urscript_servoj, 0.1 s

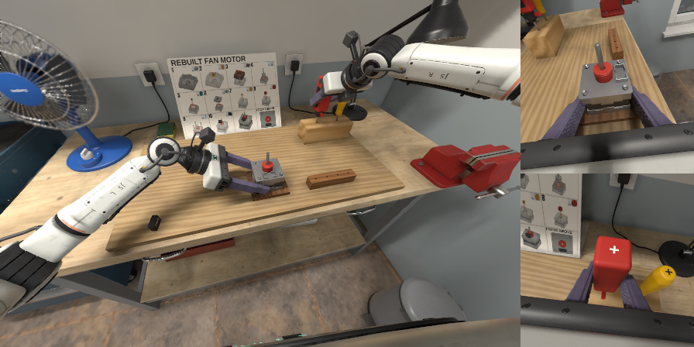R joints 108 45 -110 78 -102 44 35, 733 -296 1064, 74 7 -67, 11 -99 1, 42. L joints 51 28 -53 95 -91 59 -38, 497 -54 950, 9 -83 -55, -99 -11 0, 82. Torso joints 361. Base. Camera 150 -10 1331, 69 -9 -72, -12 -99 0
servoj([1.8899, 0.7878, -1.9139, 1.3567, -1.7814, 0.7725, 0.6193]) # right
rq_move(172) # right
servoj([0.8872, 0.4964, -0.9183, 1.6624, -1.5902, 1.0270, -0.6650]) # left
rq_move(92) # left
set_torso([0.361])
set_base([0.000, 0.000, 0.0000])

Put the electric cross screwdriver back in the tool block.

servoj([1.8847, 0.7902, -1.9137, 1.3612, -1.7846, 0.7677, 0.6246]) # right
rq_move(192) # right
servoj([0.8857, 0.4972, -0.9178, 1.6637, -1.5915, 1.0235, -0.6617]) # left
rq_move(112) # left
set_base([0.000, 0.000, -0.0003])
